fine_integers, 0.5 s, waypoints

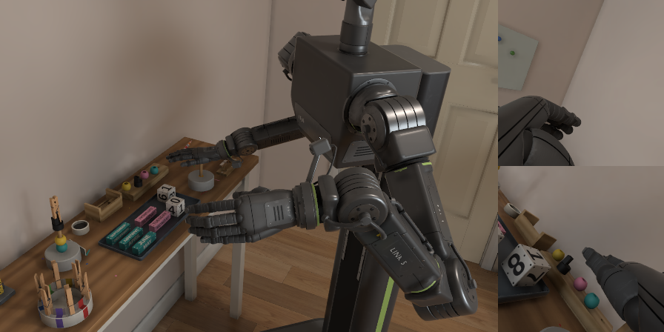R 315 -400 49, 43 -13 -89, 86 -22 45, 25, tips 47 87 62, 22 120 81, 3 129 86, -15 122 82, -34 103 72. L 448 351 450, 54 -76 -37, -84 -51 -17, 81, tips 13 10 103, 18 -89 104, 3 -89 105, -11 -90 102, -24 -88 86. Base. Camera 614 921 853, -30 -81 -49, -95 32 5
31451,-40028,4852,21657,16650,3801,2482,4722,8717,6248,2243,12033,8139,341,12885,8561,-1509,12174,8210,-3376,10336,7158,44848,35141,44988,19342,-12427,14499,8060,1263,1029,10332,1775,-8899,10427,330,-8948,10526,-1057,-9013,10209,-2364,-8786,8575,0,0,0

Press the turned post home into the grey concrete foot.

31576,-40282,3252,21663,16424,4197,2498,4703,8741,6252,2251,12040,8130,354,12808,8627,-1495,12108,8280,-3376,10305,7156,44828,34984,45042,19370,-12439,14465,8060,1263,1029,10332,1775,-8898,10428,330,-8947,10526,-1057,-9014,10208,-2364,-8786,8575,-12,-32,-4
